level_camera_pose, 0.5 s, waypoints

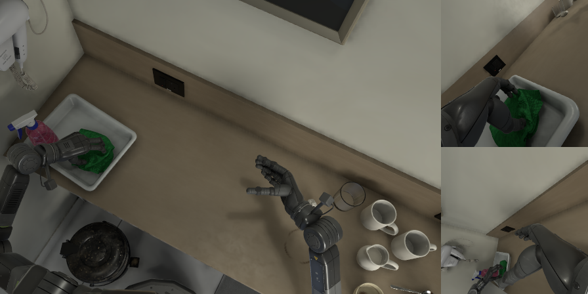R 156 975 339, -95 4 32, 31 38 87, 96, tips 15 -12 123, 21 106 124, 4 106 125, -13 107 122, -28 104 102. L -336 1214 476, 26 95 16, -79 31 -52, 57, tips 15 -11 125, 24 -83 125, 6 -82 125, -10 -40 65, -22 -39 58. Camera 1258, 6 92 39, 100 -6 0
R539744335405504532531538587096t500500500i500500500m500500500r500500500l500500500 L416803369526595516421531448057t500500500i500500500m500500500r500500500l500500500

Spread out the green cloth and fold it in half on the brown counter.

L416802369526595516421531448058t500501500i500499500m500499500l500500502
